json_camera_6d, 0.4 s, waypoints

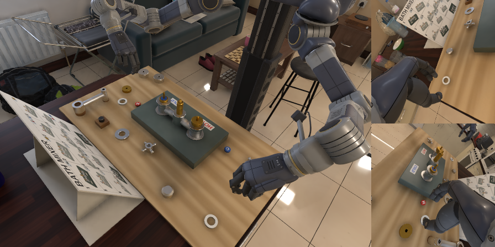R -222 -227 945, -6 70 72, 64 58 -51, 50, tips 15 15 124, 24 79 125, 6 79 125, -10 40 66, -21 39 60. L 158 159 587, -8 68 72, 100 3 8, 35, tips 15 -22 125, 24 -72 126, 7 -72 126, -10 -40 66, -22 -40 59. Base. Camera 713, 7 -68 -73
{"right": {"position": [-0.222, -0.227, 0.945], "rotation": [0.767, -0.427, 0.479, 0.639, 0.578, -0.507], "gripper": 0.050, "thumb": [0.015, 0.015, 0.124], "index": [0.024, 0.079, 0.125], "middle": [0.006, 0.079, 0.125], "ring": [-0.010, 0.040, 0.066], "little": [-0.021, 0.039, 0.060]}, "left": {"position": [0.158, 0.159, 0.587], "rotation": [-0.028, -0.728, 0.685, 0.997, 0.033, 0.076], "gripper": 0.035, "thumb": [0.015, -0.022, 0.125], "index": [0.024, -0.072, 0.126], "middle": [0.007, -0.072, 0.126], "ring": [-0.010, -0.040, 0.066], "little": [-0.022, -0.040, 0.059]}, "base": [0.000, 0.000, 0.000]}

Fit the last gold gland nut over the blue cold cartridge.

{"right": {"position": [-0.265, -0.198, 1.023], "rotation": [0.626, -0.535, 0.567, 0.778, 0.484, -0.401], "gripper": 0.050, "thumb": [0.015, 0.015, 0.124], "index": [0.024, 0.079, 0.125], "middle": [0.006, 0.080, 0.125], "ring": [-0.010, 0.041, 0.065], "little": [-0.021, 0.039, 0.059]}, "left": {"position": [0.158, 0.159, 0.587], "rotation": [-0.028, -0.728, 0.685, 0.997, 0.033, 0.076], "gripper": 0.035, "thumb": [0.015, -0.021, 0.125], "index": [0.024, -0.072, 0.126], "middle": [0.007, -0.072, 0.126], "ring": [-0.010, -0.040, 0.066], "little": [-0.021, -0.040, 0.059]}, "base": [0.000, 0.000, 0.000]}
